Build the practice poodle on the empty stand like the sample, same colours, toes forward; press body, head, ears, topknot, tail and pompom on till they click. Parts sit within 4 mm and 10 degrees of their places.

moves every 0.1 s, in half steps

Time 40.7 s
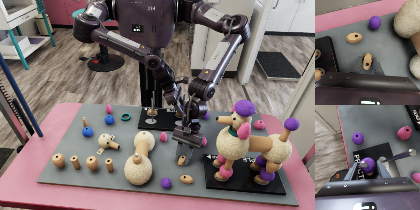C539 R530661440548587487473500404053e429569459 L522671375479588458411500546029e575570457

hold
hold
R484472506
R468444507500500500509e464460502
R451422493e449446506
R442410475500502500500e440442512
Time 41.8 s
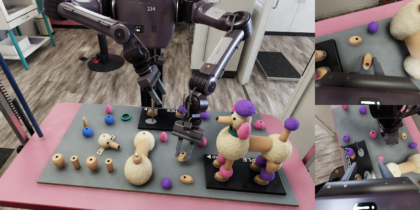C539 R501629421548586485469500405062e404550465 L522663376478588458412500548029e577567458

R409478425498506499500 L472424554500536500500
R408490422500506500500 L463432571500550500500
R408498419500506500500 L457442582502558501500e523458523
R407508421498506499500 L456448589502560501500e516464519
R407516421498506499500 L455448590500560500500e512468518
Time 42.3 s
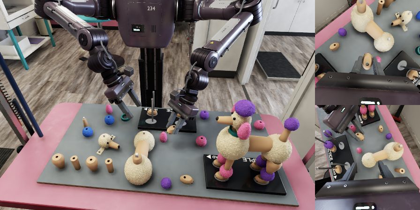C539 R476628399548586481464500407062e394550469 L511646397460588474446500584029e586555466

R410526423498504499500 L456448589500560500500e505470513
R412536427498506499500 L457448590501560498500
R415544429 L458448588503560499500
R419554431500506500500 L462452583503558499500
R422558434 L469462566500546500500
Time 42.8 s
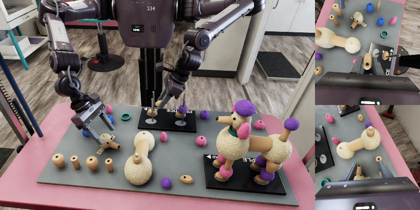C539 R452641378548585479460501408062e397558466 L500632420453588499498501600029e588546470

R426558439498504499500 L479472548500532500500
R442546450497504501500 L489484526502518501500
R459532464497504501500
R480514484
hold
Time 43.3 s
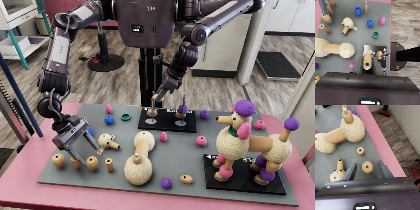C539 R440651367548585478458500409062e407569462 L498630425453588505509500600029e587544470

hold
hold
hold
hold
hold
R500498507
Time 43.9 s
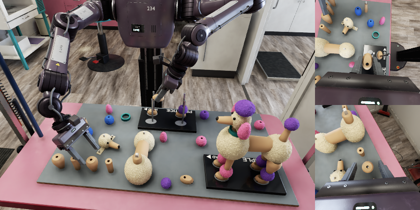C539 R440650367548585477458500409062e407569462 L498630425453588505509500600029e587544470

L499498504
hold
hold
hold
L490500508
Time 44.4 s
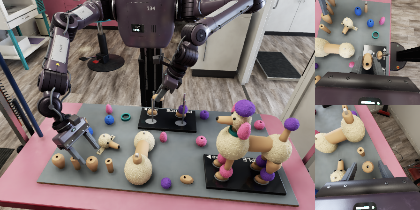C539 R440650367548585477458500409062e407569462 L498630425453588504509500600029e587544470

L479502517
L474504521
L471504521
L474504521500498500500
L479504517
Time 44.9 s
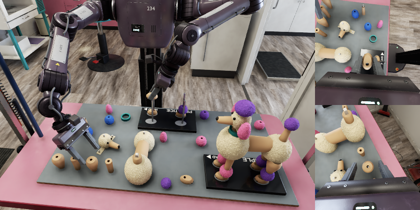C539 R440650368548585477458500409062e407569462 L491631430453588504508500600029e584545468

R501498506 L486504513
L493506507
L498510503
L501514503
L502524501
